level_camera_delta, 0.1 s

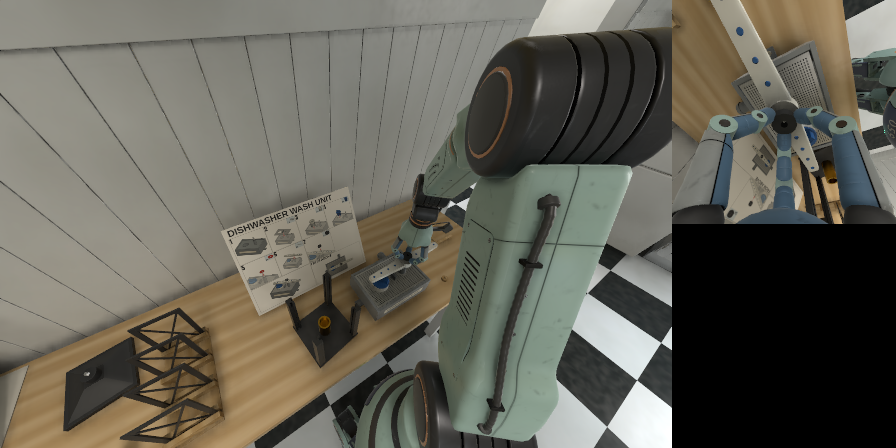R 224 569 426, 0 100 1, -42 1 -91, 23, tips 0 -20 146, 17 11 146, -16 10 146. Base. Camera 724, 0 71 70, 100 0 0

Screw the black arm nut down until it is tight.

R500500500500504500486t500509496i490491495m509494496
